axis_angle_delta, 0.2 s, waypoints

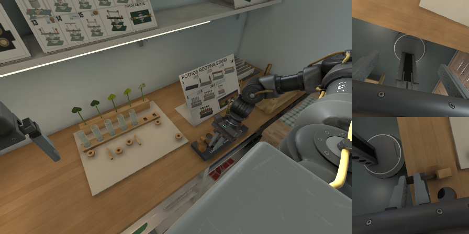R 323 -445 1004, 5 54 -84, 100 -7 1, 14. L 380 75 1348, 0 0 -100, 0 -100 0, 110. Base. Head -40 46. Camera 112 -52 1615, 53 -45 -72, -64 -77 0

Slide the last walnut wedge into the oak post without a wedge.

right position: 0.9 -0.1 -0.1; gripper: 0.0
left position: 0.0 0.0 0.0
base: 0.0 0.0 0.0
